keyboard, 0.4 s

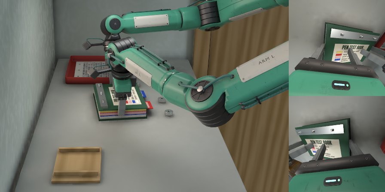R -88 621 1558, 6 93 -37, -18 38 91, 77. L -63 622 1414, -6 94 34, -18 -35 92, 77. Base. Camera 668, 1 39 92, 100 -3 0

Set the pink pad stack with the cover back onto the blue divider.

R> a1 f1 w3 x2 L> d1 f1 s2 x2
